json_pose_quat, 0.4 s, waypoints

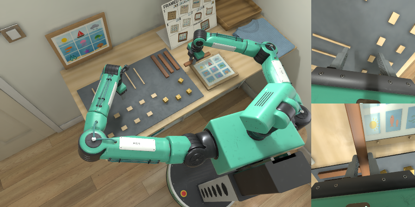R 635 -14 82, 0 0 -100, -97 -24 0, 23. L 511 483 129, -1 -1 -100, -89 -45 1, 70. Base. Camera -68 481 1188, 39 -15 -91, -29 -96 3
{"right": {"position": [0.635, -0.014, 0.082], "rotation": [0.003, -0.786, 0.618, 0.000], "gripper": 0.023}, "left": {"position": [0.511, 0.483, 0.129], "rotation": [0.005, 0.852, -0.523, 0.000], "gripper": 0.070}, "base": [0.000, 0.000, 0.000]}

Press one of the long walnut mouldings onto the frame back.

{"right": {"position": [0.660, -0.084, 0.065], "rotation": [-0.001, -0.782, 0.623, -0.002], "gripper": 0.013}, "left": {"position": [0.511, 0.483, 0.128]}, "base": [0.000, 0.000, 0.001]}
